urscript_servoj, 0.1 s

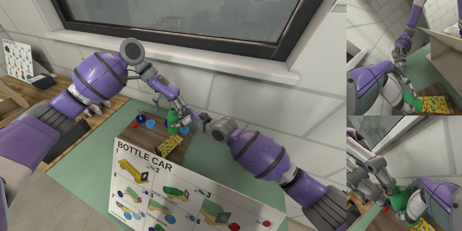R joints 61 26 -63 95 50 -29 71, 501 114 151, -14 85 -51, 99 14 -3, 40, tips 16 20 124, 22 75 125, 4 75 125, -12 72 121. L joints 74 41 -43 96 96 -88 -48, 465 125 240, 1 -4 -100, 5 100 -4, 74, tips 15 -3 124, 24 -92 125, 6 -91 126, -10 -40 66. Torso joints 491. Base. Camera 132 20 566, 68 18 -71, 25 -97 0
servoj([1.0627, 0.4492, -1.1069, 1.6520, 0.8692, -0.5121, 1.2438]) # right
rq_move(148) # right
set_thumb([0.016, 0.020, 0.124]) # right
set_index([0.022, 0.075, 0.125]) # right
set_middle([0.004, 0.075, 0.125]) # right
set_ring([-0.012, 0.072, 0.121]) # right
servoj([1.2968, 0.7230, -0.7432, 1.6833, 1.6775, -1.5392, -0.8349]) # left
rq_move(59) # left
set_thumb([0.015, -0.003, 0.124]) # left
set_index([0.024, -0.092, 0.125]) # left
set_middle([0.006, -0.091, 0.126]) # left
set_ring([-0.010, -0.040, 0.066]) # left
set_torso([0.491])
set_base([0.000, 0.000, 0.0000])

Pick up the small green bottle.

servoj([1.0813, 0.5453, -1.0993, 1.7174, 0.9557, -0.5120, 1.2120]) # right
rq_move(186) # right
set_thumb([0.019, 0.058, 0.109]) # right
set_index([0.021, 0.053, 0.119]) # right
set_middle([0.005, 0.061, 0.121]) # right
set_ring([-0.012, 0.068, 0.120]) # right
servoj([1.1842, 0.8107, -0.7240, 1.8652, 1.7032, -1.5157, -0.8398]) # left
rq_move(54) # left
set_thumb([0.015, -0.002, 0.124]) # left
set_middle([0.006, -0.092, 0.126]) # left
set_base([0.000, 0.000, 0.0002])
